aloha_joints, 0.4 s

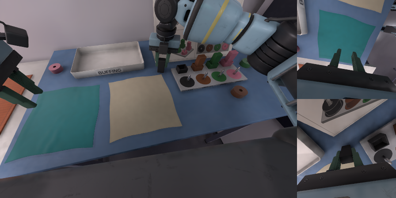R joints 123 23 -84 77 89 -96 72, 599 -124 45, 0 0 -100, -31 -95 0, 32. L joints 133 60 -75 124 109 -106 -20, 401 266 139, 0 0 -100, -100 -5 0, 34. Torso joints 326. Base. Camera 209 -9 363, 54 -7 -84, -14 -99 0
[2.327, 1.044, -1.317, 2.169, 1.895, -1.859, -0.341, 0.31, 2.155, 0.402, -1.462, 1.347, 1.559, -1.682, 1.260, 0.29, 0.326, 0.000, 0.000, 0.000]

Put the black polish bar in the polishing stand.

[2.328, 1.044, -1.317, 2.170, 1.895, -1.859, -0.340, 0.31, 2.167, 0.406, -1.452, 1.350, 1.566, -1.698, 1.256, 0.00, 0.326, 0.000, 0.000, 0.000]
